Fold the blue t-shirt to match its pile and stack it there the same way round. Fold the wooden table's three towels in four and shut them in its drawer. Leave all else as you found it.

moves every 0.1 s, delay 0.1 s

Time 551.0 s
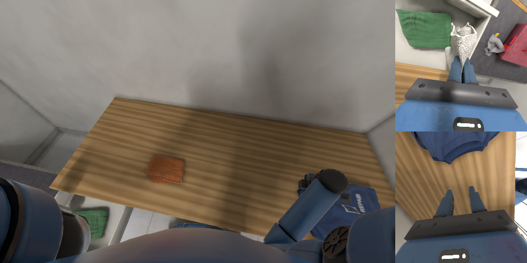C554 R613687298516598512466517407038e550658239 L313707279482598500402482503009e401646259 E503554

L500499499501499501500
hold
L500500500
hold
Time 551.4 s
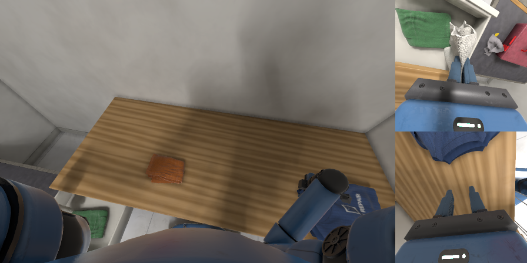C554 R613687298516598512466517407038e550658239 L313707278482598501402482502009e401647258 E503554

hold
hold
hold
hold
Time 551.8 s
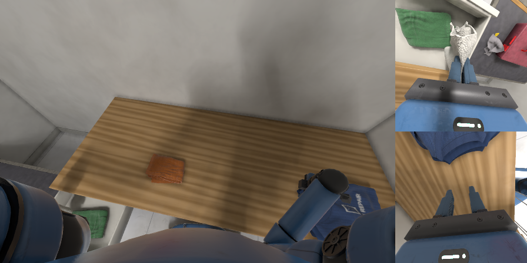C554 R613687298516598512466517407038e550658239 L313707278482598501402482502009e401647258 E503554

hold
hold
hold
hold
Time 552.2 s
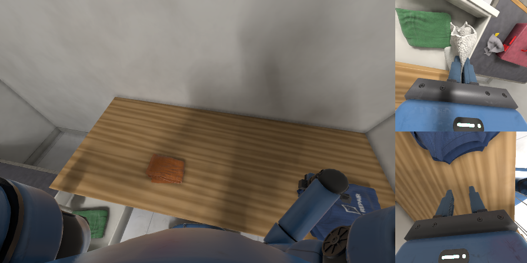C554 R613687298516598512466517407038e550658239 L313707279482598501402482502009e401647258 E503554

hold
hold
hold
hold
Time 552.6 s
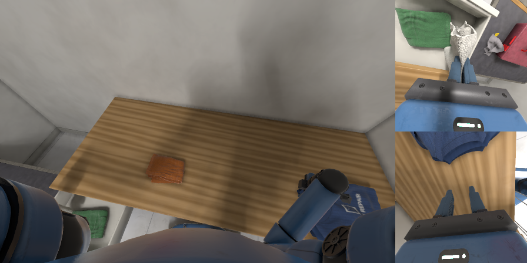C554 R613687298516598512466517407038e550658239 L313707278482598501402482502009e401647258 E503554

hold
hold
hold
hold
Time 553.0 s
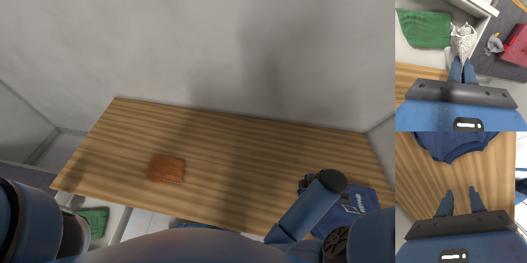C554 R613687298516598512466517407038e550658239 L313707278482598501402482502009e401647258 E503554

L501504500
L502508500
L505513500
L507515500500499501500
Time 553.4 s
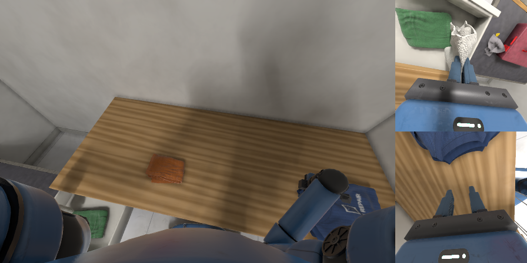C554 R613687298516598512466517407038e550658239 L313709279482598501402482502009e401647258 E503554

L509516499
L511515499500500502500
L515515500
L517513500
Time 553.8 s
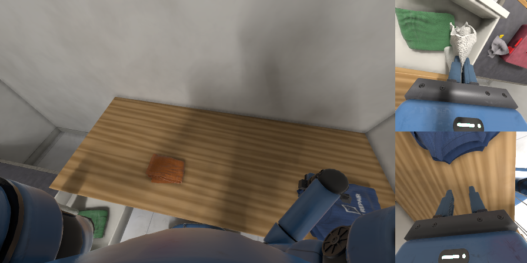C554 R613687298516598512466517407038e550658239 L317716278481598501402481502009e405649258 E503554

L519512500
L519511500500500501500
L518511500500500502500
L518511499500499502500
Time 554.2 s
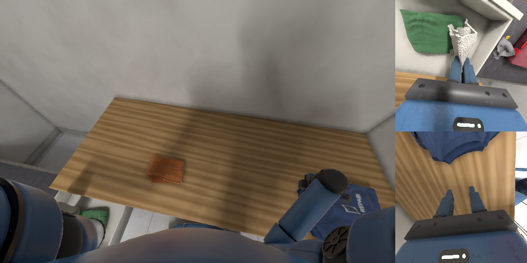C554 R613687298516598512466517407038e550658239 L325721278480598500402480502009e413652256 E503554

L518512499500499503500
L517512500500500503500
L516513500500500503500
L516514500500500503500
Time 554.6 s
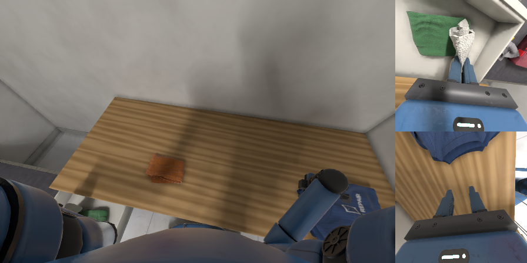C554 R613687298516598512466517407038e550658239 L333727278477597500403477502009e422655254 E503554

L516514500500500503500
L515514499500500503500
L515515499500500503500
L515515500500500504500
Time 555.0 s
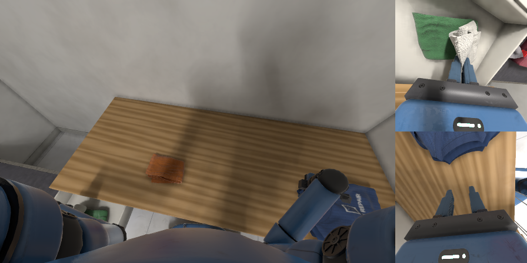C554 R613687298516598512466517407038e550658239 L340733278473596500404473502009e429657252 E503554

L515515500500500504500
L514515500501500504500
L514515500501500505500
L514515499500500505500
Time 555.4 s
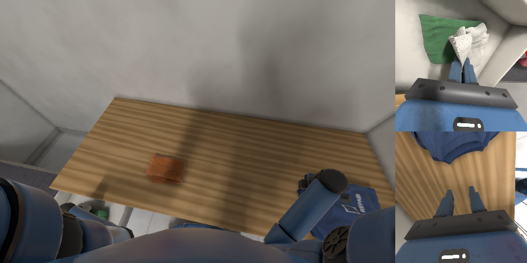C554 R613687298516598512466517407038e550658239 L346740278468595501405468502009e436658251 E503554

L513514499500500505500
L512513500500500505500
L509510500500500505500
L507507500
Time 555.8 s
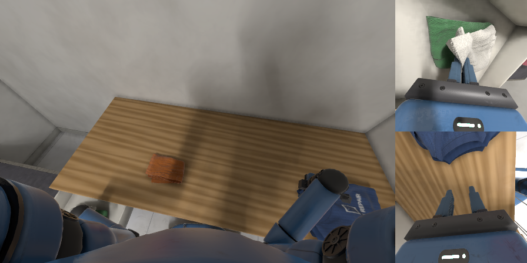C554 R613687298516598512466517407038e550658239 L352746278462592501408461502009e441658249 E503554

L503503500500500502500
L501501500
hold
hold
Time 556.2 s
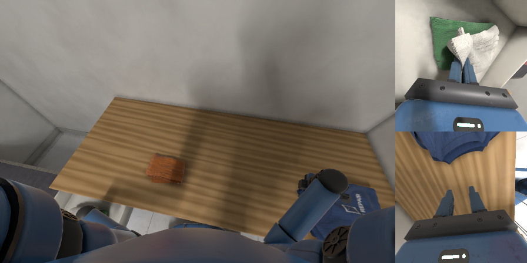C554 R613687298516598512466517407038e550658239 L354749278459591501409459502009e443658248 E503554

L502501499500500501500
L504503498500500502500
L506505497500500503500
L508507497500500504500
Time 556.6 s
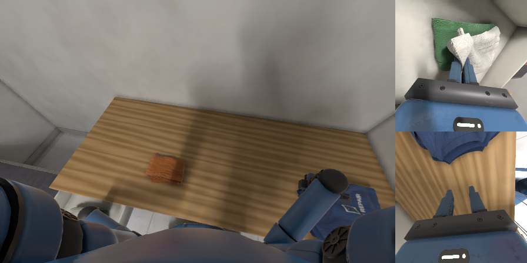C554 R613687298516598512466517407038e550658239 L355750277457591501410457502009e444658247 E503554

L508508498500500504500
L508509498500500503500
L508510497500500503500
L507511498
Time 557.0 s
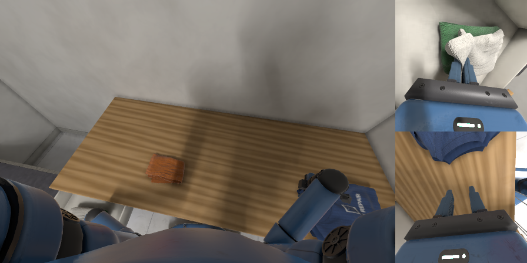C554 R613687298516598512466517407038e550658239 L359753276453588501412453502009e446658246 E503554

L505509499
L503505499500500501500
L502502499
hold
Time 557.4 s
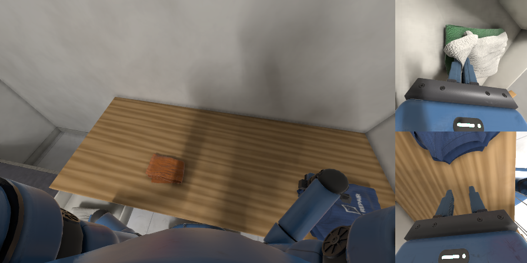C554 R613687298516598512466517407038e550658239 L361757276452588501412452502009e447658246 E503554

L500500500
hold
L500500500
L504499500501498497500
L507497500502496493500
L508498499502495492500
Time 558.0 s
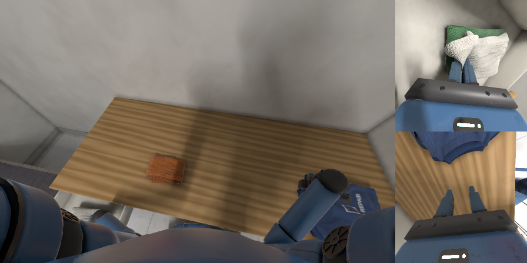C554 R613687298516598512466517407038e550658239 L362757276453588501412453500009e447658246 E503554

L508499499502495493515
L505499500502497495500
hold
hold
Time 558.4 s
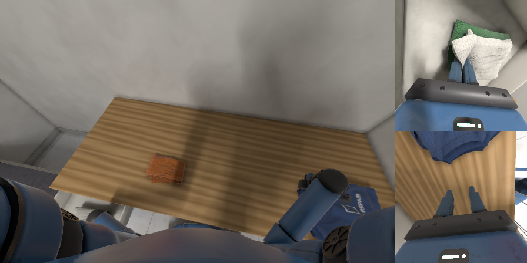C554 R613687298516598512466517407038e550658239 L365756276462593501408462494009e447658246 E503554

hold
hold
L501500500
L506499500500500498500
L512497500500500497500
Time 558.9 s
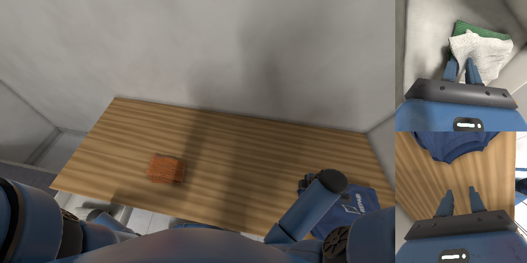C554 R613687298516598512466517407038e550658239 L365756276463593501407463494024e447658246 E503554

L515496500500501497500
L516495499499501496503
L514491500499502495500
L511487500499502494506
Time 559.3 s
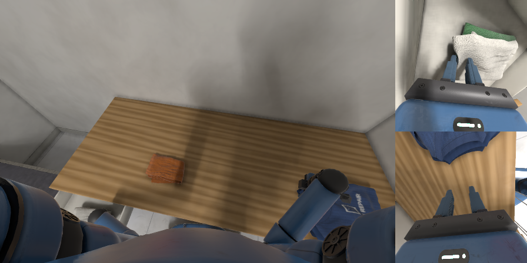C554 R613687298516598512466517407038e550658239 L371755275468595501405468495024e451658244 E503554

L506481500499503492500
L500475500499504491509
L492471500499504491500
L484467500499504491506
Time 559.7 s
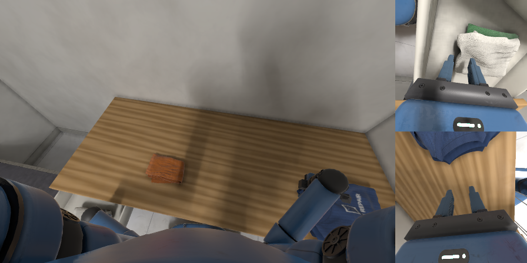C554 R613687298516598512466517407038e550658239 L374746275479598500402479500035e453658243 E503554

L477464500499505492500
L473462500499505493506
L474463501499505494500
L477466501500505495500
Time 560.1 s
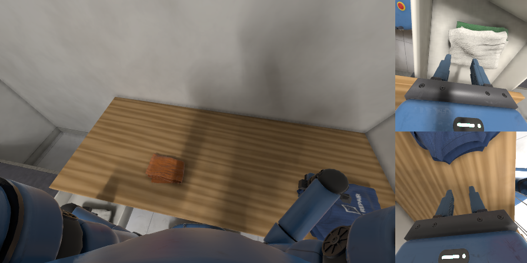C554 R613687298516598512466517407038e550658239 L365731275490600500401490507047e444658247 E503554

L482471500500504496500
L487477500499503497500
L494487500
L498496500500501500503
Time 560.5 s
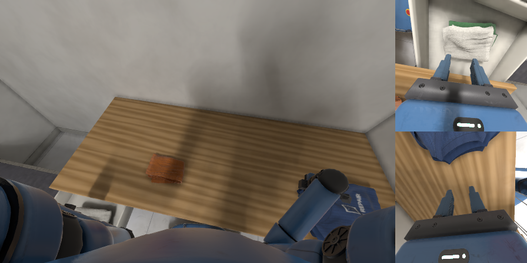C554 R613687298516598512466517407038e550658239 L357718276497600500401497513047e434658251 E503554

hold
hold
hold
hold
